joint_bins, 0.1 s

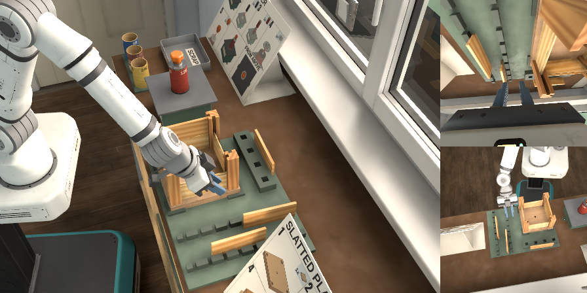R joints 26 21 120 63 24 -96, 579 -164 164, 54 14 -83, -25 97 0, 24. Torso joints 465. Camera 553 -933 1138, 3 68 -73, 100 -6 -2

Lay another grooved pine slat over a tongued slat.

137 137 123 150 136 100 55 128
